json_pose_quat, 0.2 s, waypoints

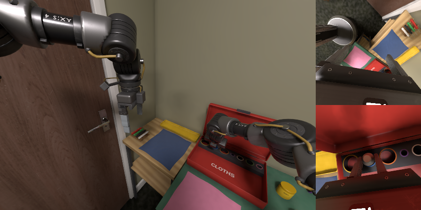R 764 -213 50, 52 -25 -82, -44 -90 0, 34. L 484 191 363, 0 0 -100, 100 0 0, 110. Base. Camera 140 20 613, 87 20 -45, 22 -98 0
{"right": {"position": [0.764, -0.213, 0.050], "rotation": [0.066, 0.929, -0.214, 0.294], "gripper": 0.034}, "left": {"position": [0.484, 0.191, 0.363], "rotation": [0.000, -0.706, -0.708, 0.001], "gripper": 0.110}, "base": [0.000, 0.000, 0.000]}

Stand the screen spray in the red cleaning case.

{"right": {"rotation": [0.065, 0.929, -0.214, 0.294], "gripper": 0.049}}
